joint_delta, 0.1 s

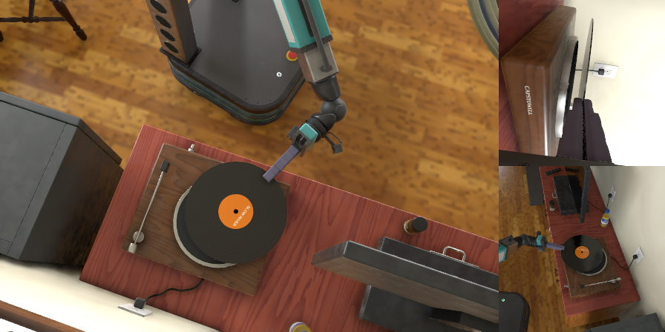R joints 31 58 70 -101 -73 -147, 431 -523 97, -19 -98 0, 0 0 100, 1. Torso joints 560. Camera 530 -790 1410, -12 20 -97, 84 54 1

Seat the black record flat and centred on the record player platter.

R530505509496510496499
